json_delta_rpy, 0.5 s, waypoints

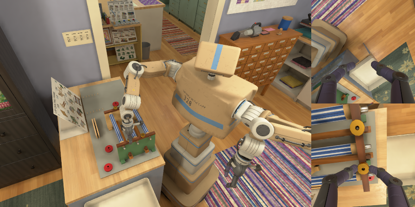R 477 -174 201, 0 0 -100, 45 90 -1, 22, tips 0 -19 146, 0 19 146. L 322 358 317, 17 0 -99, 79 60 14, 34, tips 0 26 146, 0 -25 147. Base. Camera 819 395 1116, -50 -52 -69, -74 67 3

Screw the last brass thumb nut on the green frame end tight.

{"right": {"position": {"x": -0.8, "y": 0.4, "z": -0.1}, "rotation": {"roll": 0.0, "pitch": -0.3, "yaw": -62.1}, "grip": 0.06, "thumb": {"thumb_x": 0.0, "thumb_y": 9.9, "thumb_z": -4.2}, "index": {"index_x": 0.0, "index_y": -12.8, "index_z": -4.1}}, "left": {"position": {"x": 0.0, "y": 0.3, "z": 0.2}, "rotation": {"roll": 0.1, "pitch": 0.0, "yaw": 0.0}, "index": {"index_x": 0.0, "index_y": 0.1, "index_z": 0.0}}, "base": {"forward": 0.1, "left": 0.2, "turn_left": 0.0}}
